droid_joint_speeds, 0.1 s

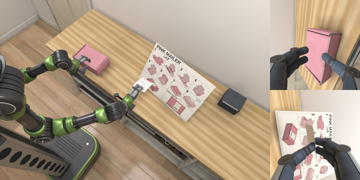R joints 42 -12 114 29 -70 -44, 516 -423 190, 99 -1 -14, 14 0 99, 0, tips 0 -5 144, 12 6 146, -12 6 146. L joints -42 3 107 -8 -101 41, 505 -34 142, 79 1 -62, -62 -1 -79, 28, tips 0 23 146, 12 -22 146, -12 -22 146. Torso joints 728. Base. Camera 91 -683 1117, 39 26 -88, 56 -83 0

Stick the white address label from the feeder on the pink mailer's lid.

[-0.04, -0.01, 0.02, -0.03, 0.01, 0.03, 1.00, 0.000, 0.000, 0.000, 0.000, 0.000, 0.000, 0.000, 0.000, 0.000, 0.03, -0.01, 0.01, 0.02, 0.01, -0.02, 0.78, 0.000, 0.000, 0.000, 0.000, 0.000, 0.000, 0.000, 0.000, 0.000, 0.000, 0.004, -0.002, 0.00]
